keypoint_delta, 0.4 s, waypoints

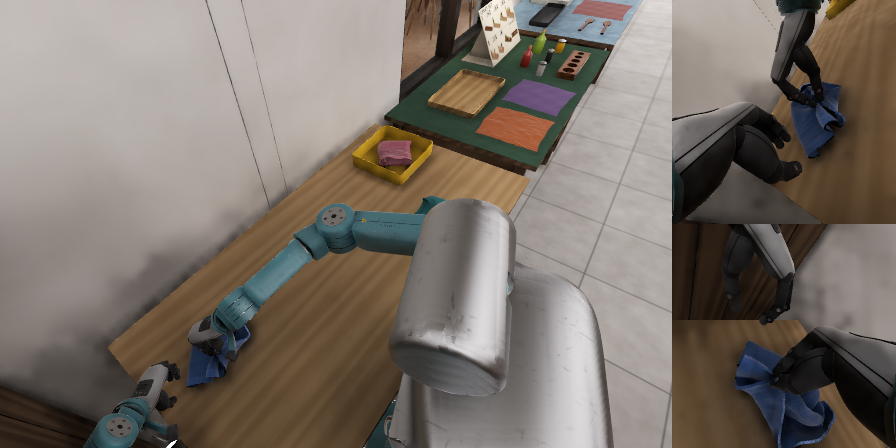R -368 834 330, -6 100 -7, -99 -5 12, 2, tips 14 36 126, 20 53 126, 4 53 127. L -437 820 239, -3 99 17, 18 17 -97, 33, tips 15 -23 124, 21 -71 125, 4 -71 125. Base. Camera 1719, -5 75 66, 100 7 0

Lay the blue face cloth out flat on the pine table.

R493522498506500501515501500t505534484i499478490m501488494 L500500500499499505501501496t500500500i500500500m500500500
